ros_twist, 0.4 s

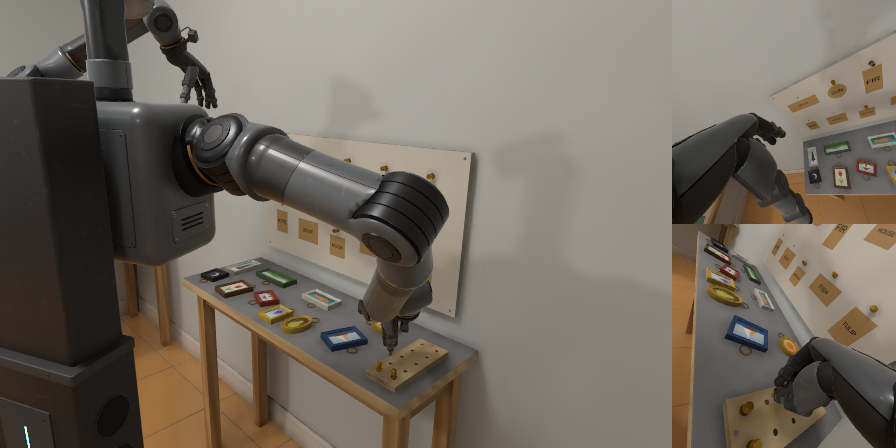R 368 -416 70, 11 3 -99, 94 32 11, 1, tips 17 39 123, 24 57 125, 6 55 124, -13 41 58. L 503 168 585, 0 0 -100, -100 0 0, 96, tips 17 13 122, 29 -106 123, 6 -107 125, -18 -107 121. Base. Camera -539 -595 596, 91 32 -26, 34 -94 2

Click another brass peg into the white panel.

right_twist: {linear: {x: 0.111, y: 0.134, z: 0.079}, angular: {x: -0.13, y: -0.28, z: 0.17}}
right_gripper: {position: 0.000}
right_thumb: {thumb_x: 0.000, thumb_y: 0.000, thumb_z: 0.000}
right_index: {index_x: 0.000, index_y: 0.000, index_z: 0.000}
right_middle: {middle_x: 0.000, middle_y: 0.000, middle_z: 0.000}
right_ring: {ring_x: 0.000, ring_y: 0.002, ring_z: -0.004}
left_twist: {linear: {x: 0.000, y: 0.000, z: 0.000}, angular: {x: 0.00, y: 0.00, z: 0.00}}
left_gripper: {position: 0.096}
left_thumb: {thumb_x: 0.000, thumb_y: 0.000, thumb_z: 0.000}
left_index: {index_x: 0.000, index_y: 0.000, index_z: 0.000}
left_middle: {middle_x: 0.000, middle_y: 0.000, middle_z: 0.000}
left_ring: {ring_x: 0.000, ring_y: 0.000, ring_z: 0.000}
cmd_vel: {linear: {x: 0.000, y: 0.000}, angular: {z: 0.000}}
